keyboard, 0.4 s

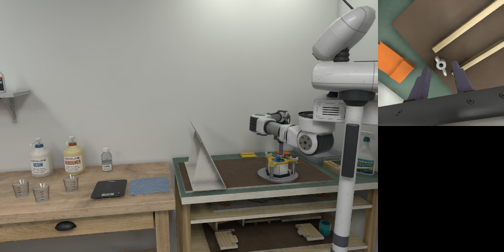R 553 543 1748, 0 100 -1, -28 -1 -96, 39. Base. Camera 1416, -1 21 98, 100 3 0

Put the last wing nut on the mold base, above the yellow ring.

> f18 x9
